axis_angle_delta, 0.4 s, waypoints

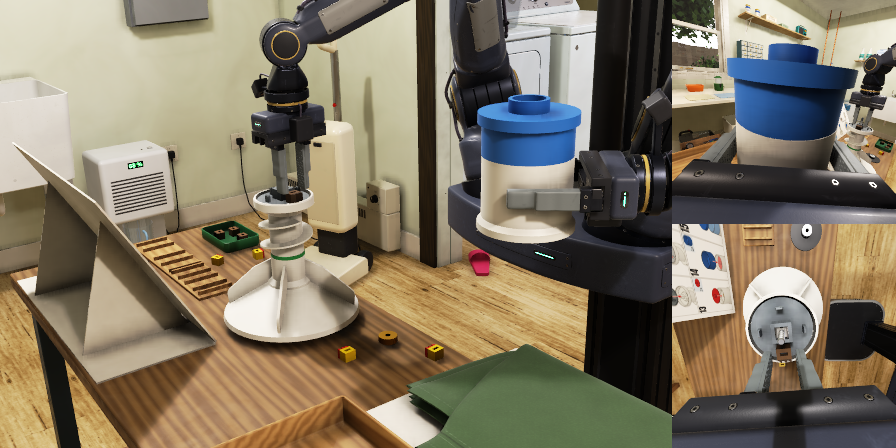R 484 -196 992, 0 0 -100, -100 -8 0, 30. L 461 269 1091, 73 -68 0, -68 -73 0, 98. Base. Camera 1086 877 1356, -50 -80 -34, -83 55 -5

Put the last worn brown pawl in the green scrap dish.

right position: 0.0 0.0 -1.3; rotation: -0.31 0.90 0.31 0.2; gripper: 0.3
left position: 0.0 0.0 0.0; gripper: 8.8
base: 0.0 0.0 0.0
